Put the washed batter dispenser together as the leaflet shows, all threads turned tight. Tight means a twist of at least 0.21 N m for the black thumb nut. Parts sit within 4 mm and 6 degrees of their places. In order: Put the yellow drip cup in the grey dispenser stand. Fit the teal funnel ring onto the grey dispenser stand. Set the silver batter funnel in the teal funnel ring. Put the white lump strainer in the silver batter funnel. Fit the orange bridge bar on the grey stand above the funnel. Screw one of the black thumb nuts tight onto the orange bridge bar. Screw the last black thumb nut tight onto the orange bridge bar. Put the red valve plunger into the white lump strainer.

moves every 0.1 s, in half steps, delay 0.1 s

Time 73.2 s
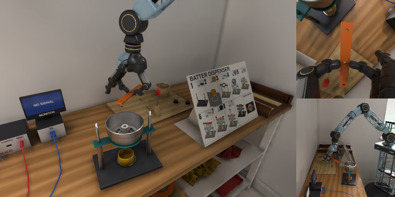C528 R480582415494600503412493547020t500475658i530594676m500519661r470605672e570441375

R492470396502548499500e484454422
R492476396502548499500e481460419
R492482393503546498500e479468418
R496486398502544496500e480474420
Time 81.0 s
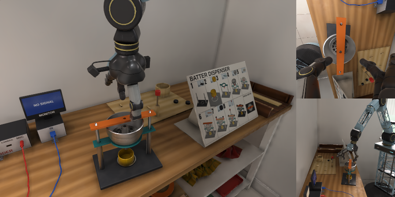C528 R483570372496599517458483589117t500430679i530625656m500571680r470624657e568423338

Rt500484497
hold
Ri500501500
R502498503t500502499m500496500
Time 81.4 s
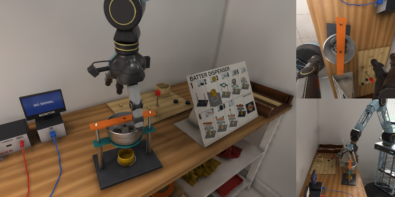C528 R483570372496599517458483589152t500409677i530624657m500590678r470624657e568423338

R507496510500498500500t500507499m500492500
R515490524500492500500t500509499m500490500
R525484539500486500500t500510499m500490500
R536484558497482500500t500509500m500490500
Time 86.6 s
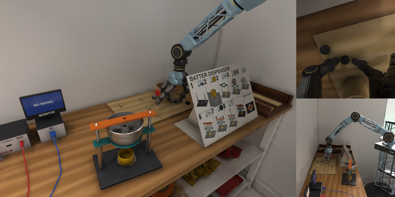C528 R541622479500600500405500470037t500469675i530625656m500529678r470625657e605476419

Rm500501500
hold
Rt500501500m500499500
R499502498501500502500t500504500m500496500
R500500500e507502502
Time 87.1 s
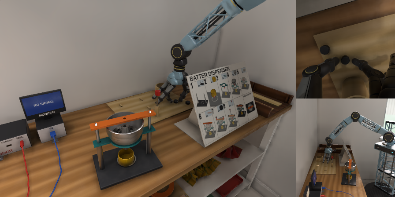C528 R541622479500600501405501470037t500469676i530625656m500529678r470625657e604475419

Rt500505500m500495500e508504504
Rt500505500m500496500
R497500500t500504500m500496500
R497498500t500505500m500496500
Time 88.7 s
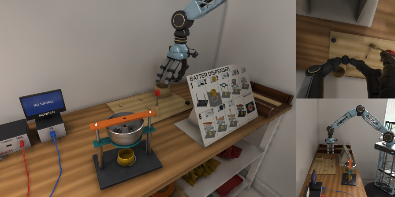C528 R535581469501600501429501429021t500476675i530604672m500520677r470604672e615451406

R460456407499450498500
R459466403499452498500i500496502r500495502
R458474401499452498500i500496502
R458480399497452500500e496476478
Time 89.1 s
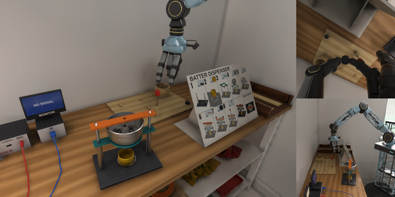C528 R527572449501600501460502409021t500476675i530597675m500520677r470596675e613443399

R459484399498452501500e496482481
R460486400500454500500e493482480
R460486397500454500500
R460488397498454501500
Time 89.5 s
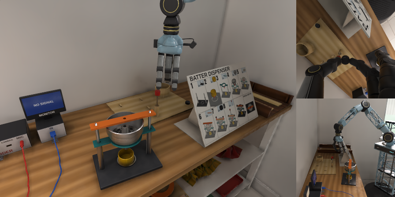C528 R518569427501600502494502400021t500476675i530595677m500520677r470595676e612438394

R462488396498454501500
R463488398497452500500
R463488398497452500500e482496493
R463488398498452501500e481500494
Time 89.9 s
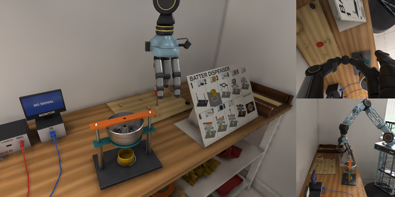C528 R511566408500600502525502403021t500476675i530595677m500520677r470595676e609436391

R464490399498450501500e478502494
R467494403498450501500e475504496
R471502414498458501500e473508500
R477506432500466500500e475510504
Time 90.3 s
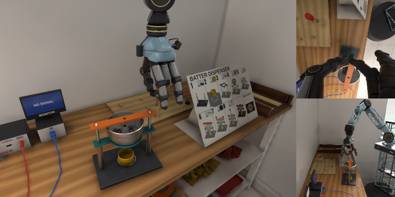C528 R502564384499600501562501421021t500476675i530595677m500520677r470595676e602436389

R485508454500474500500
R492506473498484501500
R496502488
hold
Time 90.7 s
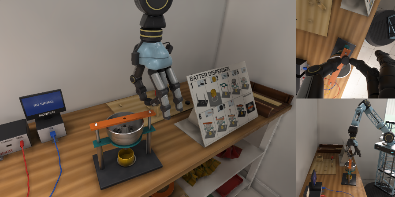C528 R499566375499600501574502432021t500476675i530595677m500520677r470595676e599438390

hold
hold
hold
hold
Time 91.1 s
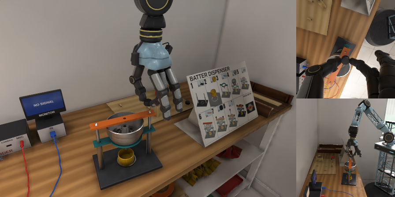C528 R499566375499600501574501432021t500476675i530595677m500520677r470595676e600438390

hold
R501506502
R504514505499500498500
R505522506
R506526508
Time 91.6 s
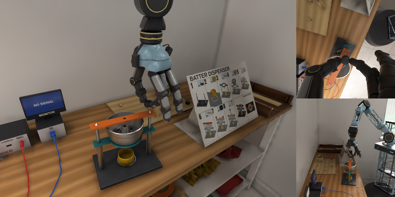C528 R500569375499600500574501432021t500476675i530595677m500520677r470595676e599439391

R506524505
R505520504
R502514503
R501512502499500498500
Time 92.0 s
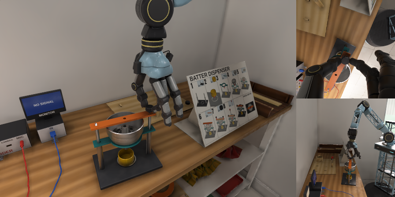C528 R501573376499600500574500432021t500476675i530595677m500520677r470595676e598441392

R500510500
R500510500500500500500
hold
hold
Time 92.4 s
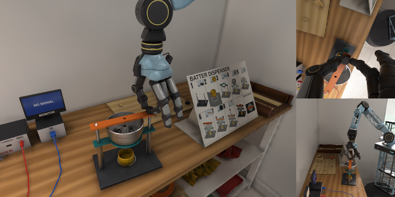C528 R501574376500600500574500432021t500476675i530595677m500520677r470595676e597442393

R500504500500530500500
R500502500500562500500
R500502500500582500500
R500504500500592500500e483470458
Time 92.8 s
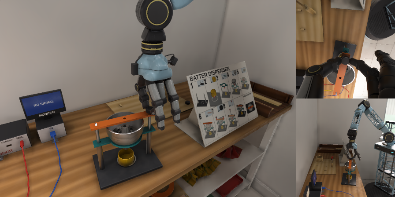C528 R501574377500600500544500410021t500476675i530595677m500521677r470595676e595437387

R500502500500598500500
R500504500500598500500
R500504500502598499500
R501504502502598499500e478476454
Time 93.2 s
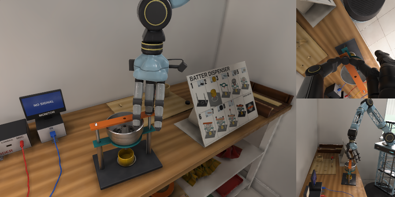C528 R500574377499600500483500402021t500476675i530595677m500521677r470595676e592432380

R501504502500598500500
R503504500500598500500
R503504500502600499500
R502504499502600499500
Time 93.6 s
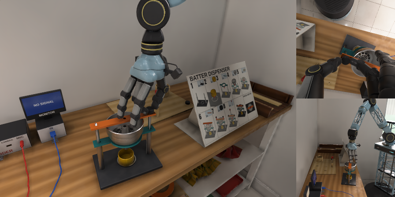C528 R500574377500600501416501445021t500476675i530595677m500521677r470595676e586427367

R503504500500598500500e479488463
R503504500500598500500
R503504500502598499500
R503504500502598499500
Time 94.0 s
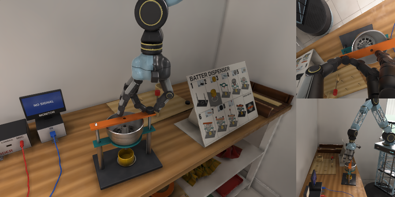C528 R500574377500600501401500514021t500477675i530595677m500521677r470595676e582424359

R503504500500598500500
R504504499500598500500e483496470
R503504498502598499500
R504504499502598499500
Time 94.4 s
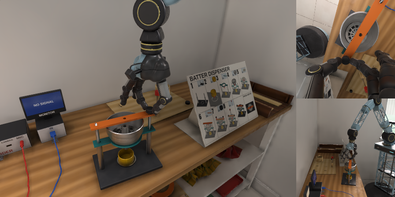C528 R501574377501600501435500576021t500477675i530595677m500521677r470595676e578422352

R503504498500598500500
R503504498499598498500
R504504499499600498500
R503506498500600500500e484500475
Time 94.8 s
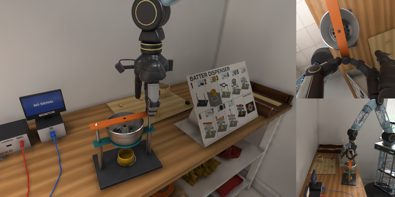C528 R501574377501600500493500600021t500477675i530595677m500521677r470595676e575422346

R503504498502598499500
R503504498499598498500
R503506498499598498500
R503504498502598499500
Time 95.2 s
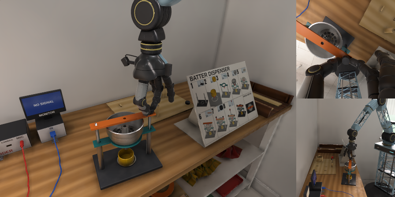C528 R501574377501600499568500574021t500477675i530595677m500521677r470595676e571421339

R503504498502598499500
R503506498500594500500
R503506498500584500500e487504480
R503504498499562498500
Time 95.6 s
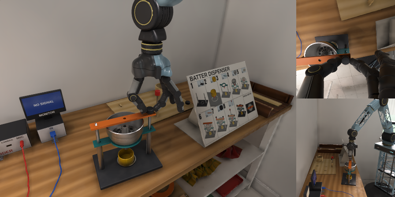C528 R500574377500600499599500515021t500476675i530595677m500521677r470595676e568422332

R503504498499532498500
hold
hold
Rt500511497m500484495
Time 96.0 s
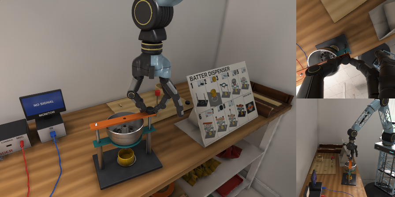C528 R500574377500600499600500501021t500476675i530595677m500520677r470595676e568422331

R502502496t500504499m500494499
R502498496t500499500m500501500
R503496498500496500500
R503494500500470500500
R503494500500440500500t500500499m500501500
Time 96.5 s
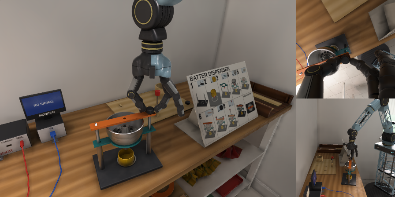C528 R501573377500600499600500510025t500473676i530595677m500522677r470595676e569421332

R501494502500420500500t500499499m500503500
R501498502500410500500t500498499m500503500
R500498503500404500500
R498500501500404500500i500504498m500502500r500504498
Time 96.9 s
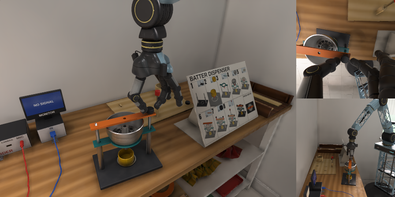C528 R501573377501600500573499568029t500472675i530595677m500524677r470595676e572421337

R498500501498404501500t500499500i500511494m500502500r500511495e519500536
R500500500498404501500t500499501i500517491m500502501r500519489
R500500503498404501500i500519488m500502501r500519488
R499498498498404501500i500516489r500515489
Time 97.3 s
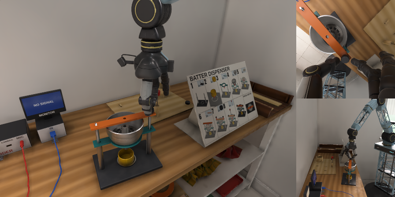C528 R501573377501600500510500599033t500470675i530611668m500527678r470612666e575421343

R499500498498404501500i500512491m500501500r500510492
R500500500498404501500i500508493r500507495
R498500501498404501500i500504496r500504497e519504538
R497498500500406500500i500503497r500502498
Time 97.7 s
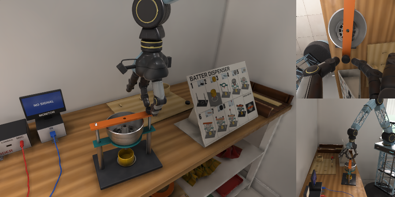C528 R500573377501600500442500581034t500470676i530621661m500528678r470624657e579422350

R500500500500406500500i500503497
R500500497498404501500i500503497r500504496
R502500499498404501500i500503497r500505496
R501500502500404500500i500503497e520510540
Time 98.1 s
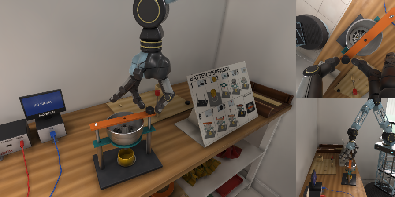C528 R500573377500600500403500523034t500470676i530619662m500528678r470621660e582423357

R499500498500402500500i500503497r500504496
R499500498499402498500
R502500499499400498500i500503497r500501499
R500500500498400501500i500503497
